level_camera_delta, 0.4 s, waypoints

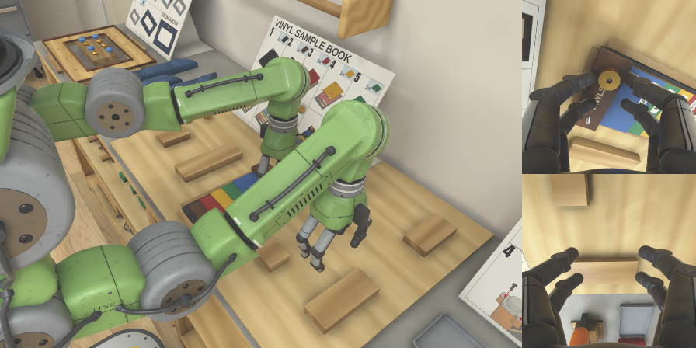R 137 563 445, 0 100 0, 80 0 60, 71, tips 18 -43 147, 18 43 147, -18 43 146, -18 -43 146. L 54 607 672, 0 100 1, -51 1 -86, 32, tips 19 24 147, 18 -24 147, -18 -24 146, -18 24 147. Base. Camera 1447, 1 66 75, 100 -2 0

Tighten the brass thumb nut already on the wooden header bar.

R500500500500500500501t500500500i500501500m500500500r500500500 L497500489499427500499t500501500i500500500m500500500r500500500 B500500500
